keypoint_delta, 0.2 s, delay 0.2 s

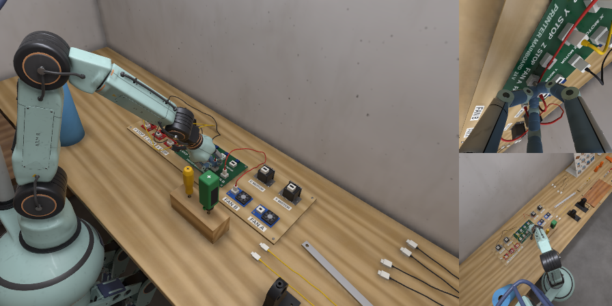R -26 764 756, 37 88 28, 56 -46 69, 2, tips 0 -3 144, 12 4 145, -11 3 145. Base. Camera 1679, 3 69 73, 100 -4 0

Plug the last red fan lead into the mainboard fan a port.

R500502500497502497503498503t500511493i480492488m521491486 B500500500
